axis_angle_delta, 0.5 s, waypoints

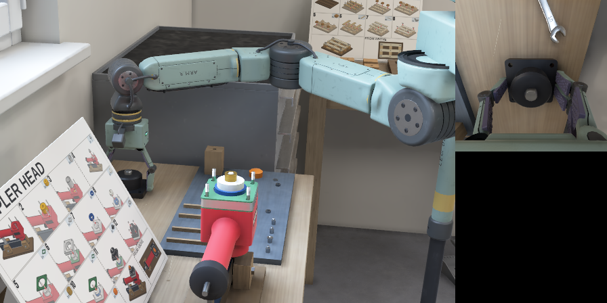R 789 -266 6, 0 0 -100, 97 -24 0, 83. Base. Camera 750 1226 628, -11 -93 -34, -99 11 3

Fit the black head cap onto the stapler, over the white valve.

position: -4.1 10.2 11.9; rotation: 0.01 -0.03 1.00 18.7; gripper: 7.5
base: 0.0 0.0 0.0
